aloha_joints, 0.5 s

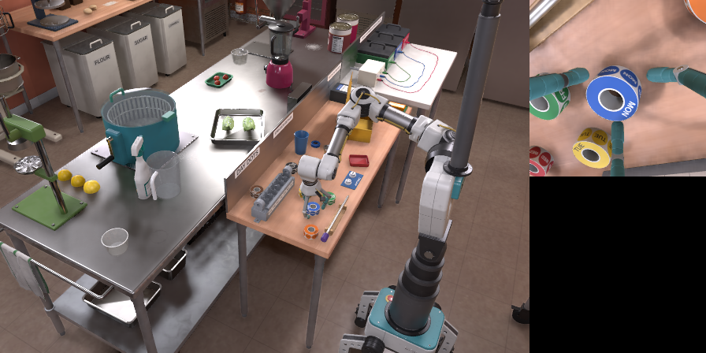R joints 106 14 -112 112 93 -85 64, 498 -12 24, 0 -28 -96, 86 49 -14, 72, tips 0 -42 200, 37 21 199, -37 21 200. Torso joints 276. Base. Camera -4 1309 1318, 38 -68 -63, -87 -49 1
[1.842, 0.244, -1.956, 1.948, 1.626, -1.482, 1.122, 0.41, 0.000, -0.042, 0.200, 0.037, 0.021, 0.199, -0.037, 0.021, 0.200, 0.276, 0.000, 0.000, 0.000]

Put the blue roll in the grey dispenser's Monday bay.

[1.841, 0.241, -1.957, 1.946, 1.627, -1.484, 1.123, 0.31, 0.000, -0.032, 0.200, 0.029, 0.017, 0.200, -0.031, 0.018, 0.200, 0.276, 0.000, 0.000, 0.000]
